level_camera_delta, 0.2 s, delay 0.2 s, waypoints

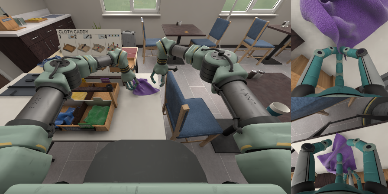R 97 449 539, 0 100 0, -68 0 -73, 45, tips 0 -31 147, 27 15 146, -26 15 147. L -92 493 527, 21 98 0, 98 -21 1, 0, tips 0 9 144, 5 -5 143, -6 -4 143. Base. Head 0 48. Camera 534, 0 75 67, 100 0 0

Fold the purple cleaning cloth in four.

R500500500500499500499t500500500i500500500m499500500 L500500500501500500506t500485491i483512487m519511486 B500499500
